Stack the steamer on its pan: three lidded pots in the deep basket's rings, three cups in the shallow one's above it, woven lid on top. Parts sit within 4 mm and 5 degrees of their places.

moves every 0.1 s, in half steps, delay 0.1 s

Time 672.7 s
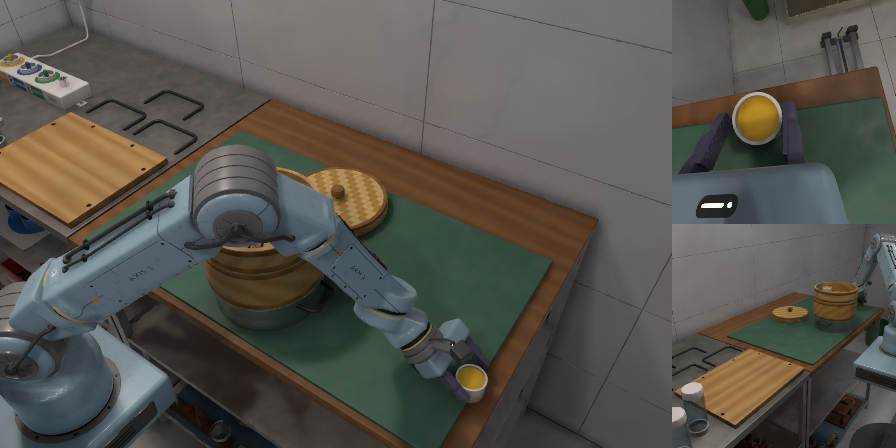C542 R547706374563563455442500418063e468608384

hold
hold
hold
hold
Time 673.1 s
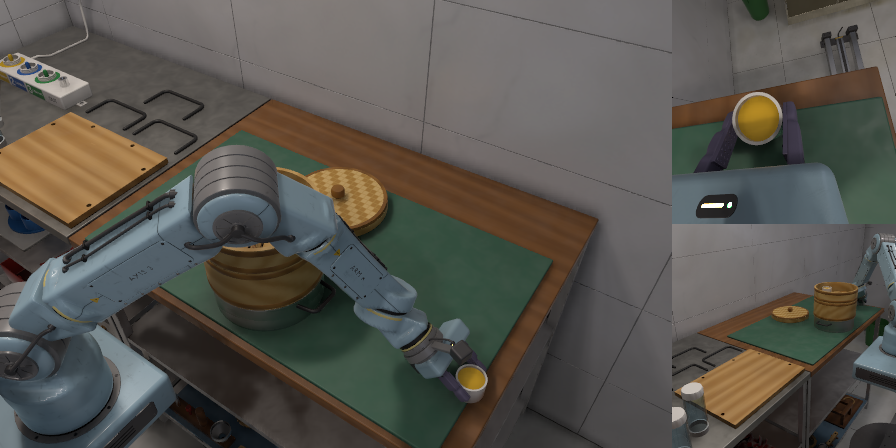C542 R547706374563563455442500418049e468608384

hold
hold
hold
R500484500
R497466501
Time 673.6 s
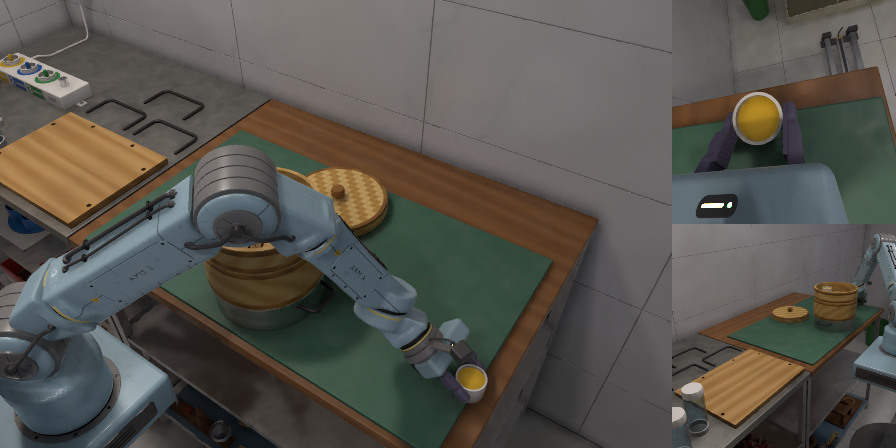C542 R547706374563563455442500418049e468608384

R490438506
R482418510
R467410520e443436501
R451414527e438434503
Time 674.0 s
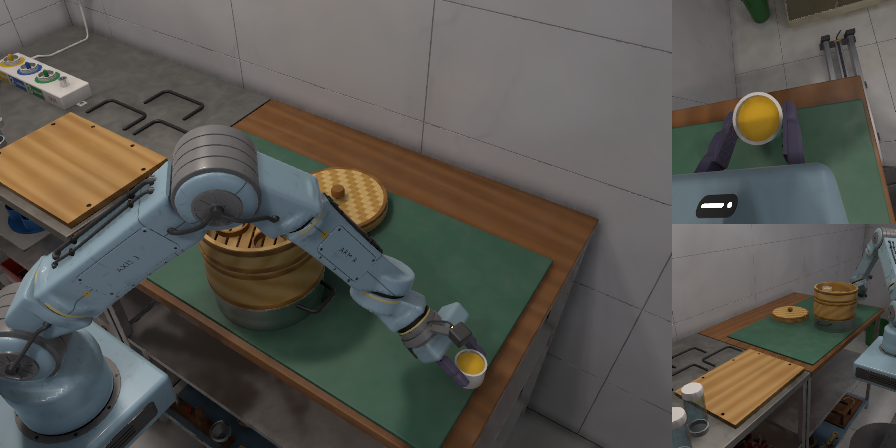C542 R545694375563563455442500418049e461600384

R438420533e431436510
R433426539e429442514
R430434540
R426438542
